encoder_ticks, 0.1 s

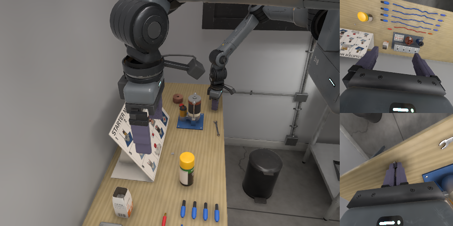R joints 75 65 -122 96 -45 -11 134, 367 -427 13, 1 0 -100, 26 96 0, 8. L joints 141 36 -135 90 -80 39 131, 518 322 479, 0 0 -100, 0 100 0, 94. Torso joints 761. Base. Camera 407 676 797, 15 -78 -60, -99 -17 -3
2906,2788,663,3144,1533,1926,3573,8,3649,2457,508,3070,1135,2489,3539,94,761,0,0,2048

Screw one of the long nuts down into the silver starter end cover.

2912,2795,665,3152,1524,1925,3574,0,3649,2457,508,3070,1135,2489,3539,94,761,0,0,2048
